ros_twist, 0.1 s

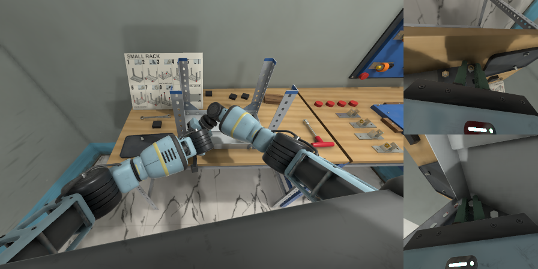R 579 -14 24, -12 71 -69, -12 -70 -70, 12. L 542 -6 22, 49 28 -83, 16 90 40, 18. Base. Head -10 49. Camera 140 -14 576, 65 -11 -75, -17 -99 0

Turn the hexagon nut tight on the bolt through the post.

right_twist: {linear: {x: 0.000, y: 0.000, z: 0.000}, angular: {x: 0.00, y: 0.00, z: 0.00}}
right_gripper: {position: 0.000}
left_twist: {linear: {x: 0.000, y: 0.007, z: -0.006}, angular: {x: -1.99, y: 0.30, z: 0.04}}
left_gripper: {position: 0.027}
cmd_vel: {linear: {x: 0.000, y: 0.000}, angular: {z: 0.00}}
head: {pan: 0.00, tilt: 0.00}
